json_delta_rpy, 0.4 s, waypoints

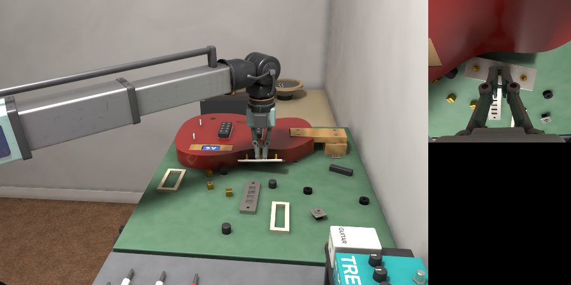R 574 -670 57, 0 0 -100, 0 -100 0, 5. Base. Camera -322 -708 526, 88 16 -44, 16 -99 -5

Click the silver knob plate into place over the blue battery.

{"arm": {"position": {"x": 21.2, "y": 77.1, "z": 57.0}, "rotation": {"roll": 0.3, "pitch": -0.2, "yaw": 0.0}, "grip": 0.00}, "base": {"forward": 0.5, "left": -0.3, "turn_left": 0.0}}
